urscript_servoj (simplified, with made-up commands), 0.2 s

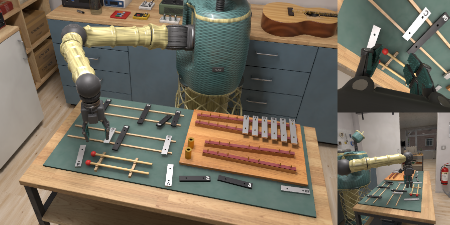R joints 119 70 66 95 101 93 14, 712 -536 117, -2 0 -100, -18 98 1, 63. Torso joints 505. Base. Camera 1680 -252 977, -79 0 -61, -1 100 1
servoj([2.0795, 1.2152, 1.1469, 1.6660, 1.7549, 1.6275, 0.2366])
rq_move(112)
set_torso([0.505])
set_base([0.000, 0.000, 0.0000])

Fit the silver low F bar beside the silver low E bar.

servoj([2.0768, 1.2227, 1.1237, 1.5736, 1.7346, 1.6219, 0.2566])
set_base([0.000, 0.000, -0.0001])
